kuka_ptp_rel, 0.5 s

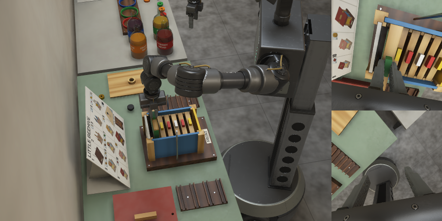R joints 131 39 -121 122 -71 24 -1, 448 -283 1089, 0 0 -100, -18 -98 0, 70. L joints 115 34 -125 97 -67 18 80, 551 304 999, 0 0 -100, -94 -34 0, 11. Torso joints 750. Base. Camera 247 1534 2382, 14 -67 -73, -99 -17 -3

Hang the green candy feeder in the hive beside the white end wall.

R: PTP_REL {A1 0.19, A2 0.07, A3 0.05, A4 0.07, A5 -0.08, A6 0.15, A7 0.00}
L: PTP_REL {A1 -7.56, A2 0.42, A3 1.50, A4 -1.49, A5 1.96, A6 -5.90, A7 -0.78}
L: GRIP(0.2)
SET_torso({t1 -1.1})
